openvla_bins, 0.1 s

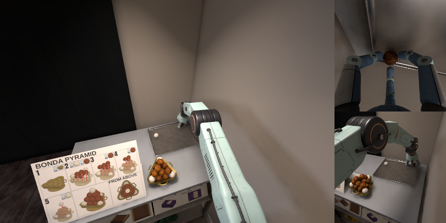R 121 100 1057, -3 50 86, -100 -4 -1, 39, tips 0 -27 146, 24 14 146, -24 14 146. Base. Camera 739, 0 -81 -59

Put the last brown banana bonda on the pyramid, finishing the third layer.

128 129 128 128 128 128 58 128 128 128 127 128 128 128 128 128 128 128 128
